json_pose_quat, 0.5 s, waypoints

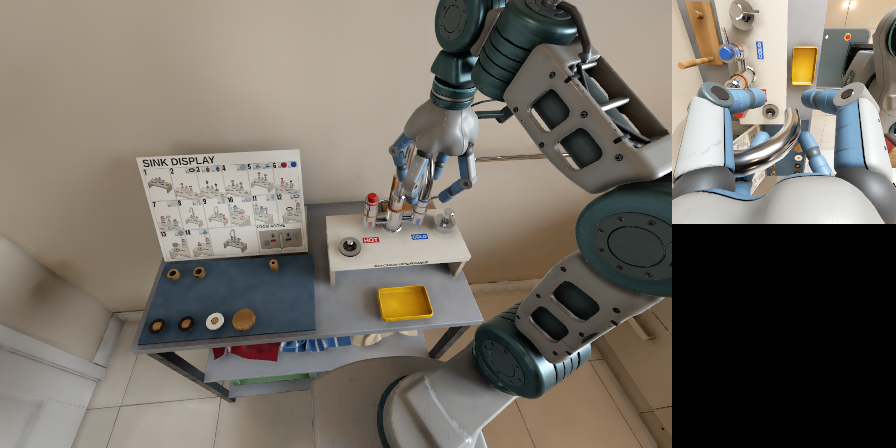R 402 -42 362, -1 0 -100, -71 71 1, 64, tips 0 -42 157, 41 0 157, 0 41 157, -41 0 157. Base. Head -5 50. Camera 17 156 724, 64 -6 -77, -9 -100 0
{"arm": {"position": [0.402, -0.042, 0.362], "rotation": [0.004, 0.383, -0.924, -0.003], "gripper": 0.064, "thumb": [0.000, -0.042, 0.157], "index": [0.041, 0.000, 0.157], "middle": [0.000, 0.041, 0.157], "ring": [-0.041, 0.000, 0.157]}, "base": [0.000, 0.000, 0.000], "head": [-0.088, 0.873]}

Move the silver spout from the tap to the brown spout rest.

{"arm": {"position": [0.515, -0.043, 0.358], "rotation": [0.001, 0.382, -0.924, 0.000], "gripper": 0.065}}
